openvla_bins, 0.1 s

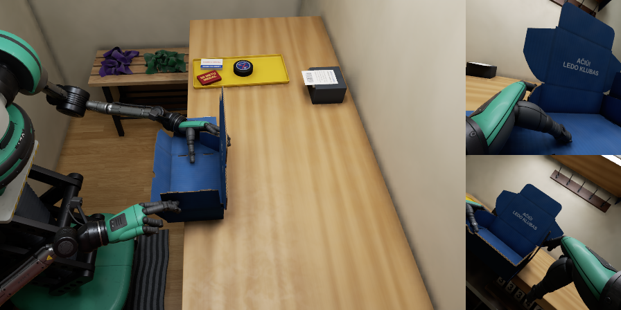R -182 166 935, 64 25 72, 68 -63 -38, 96, tips 15 -11 123, 25 108 123, 6 105 125, -10 40 66, -22 39 60. L -69 -11 1155, 44 88 -18, -84 48 25, 96, tips 39 12 121, 24 -108 123, 6 -106 125, -10 -40 67, -22 -39 60. Base. Camera 1775, 0 -63 -78

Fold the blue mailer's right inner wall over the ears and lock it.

127 121 133 130 137 138 254 128 128 128 128 128 128 128 128 128 128 128 128 128 128 128 128 128 128 128 128 128 255 128 128 128 128 128 128 128 128 128 128 128 128 128 128 128 128 128 128
